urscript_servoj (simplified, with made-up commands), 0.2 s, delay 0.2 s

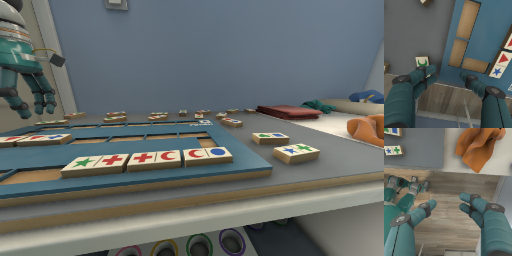R joints 126 120 -65 125 -60 107 -73, 335 -388 217, -1 0 -100, 37 -93 0, 44, tips 0 -31 146, 12 30 146, -12 30 147. L joints 118 107 -88 108 -77 83 -128, 458 431 75, -1 0 -100, -90 -43 0, 44, tips 0 31 146, 12 -30 147, -12 -30 147. Torso joints 320. Base. Head 6 17. Camera 180 9 126, 95 10 -30, 10 -99 0
right: servoj([2.2047, 2.0995, -1.1413, 2.1799, -1.0416, 1.8673, -1.2661])
right: rq_move(166)
right: set_thumb([0.000, -0.031, 0.146])
right: set_index([0.012, 0.030, 0.146])
right: set_middle([-0.012, 0.030, 0.147])
left: servoj([2.0633, 1.8634, -1.5400, 1.8867, -1.3415, 1.4509, -2.2321])
left: rq_move(166)
left: set_thumb([0.000, 0.031, 0.146])
left: set_index([0.012, -0.030, 0.147])
left: set_middle([-0.012, -0.030, 0.147])
set_torso([0.320])
set_base([0.000, 0.000, 0.0000])
set_head([0.1001, 0.3009])

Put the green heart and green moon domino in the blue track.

right: servoj([2.2050, 2.1004, -1.1412, 2.1797, -1.0409, 1.8677, -1.2667])
left: servoj([2.0225, 1.7372, -1.5676, 1.6339, -1.3537, 1.4200, -2.2791])
left: set_thumb([0.000, 0.032, 0.146])
set_base([0.000, 0.000, 0.0001])
set_head([0.0984, 0.3012])
